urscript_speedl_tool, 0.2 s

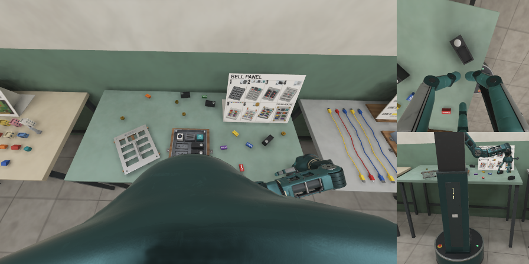R 471 727 162, 0 100 0, -37 0 -93, 56, tips 0 -14 153, 13 7 152, -69 40 153. Base. Head -7 62. Camera 1664, 0 88 47, 100 0 0

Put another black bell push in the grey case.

speedl(in_tool([0.093, -0.093, 0.029, 0.00, 0.00, 0.00]), a=5)
rq_move(158)
set_thumb([0.000, 0.000, 0.000])
set_index([0.000, 0.000, 0.000])
set_middle([0.000, 0.000, 0.000])
set_base([0.000, 0.000, 0.00])
set_head([0.00, 0.00])
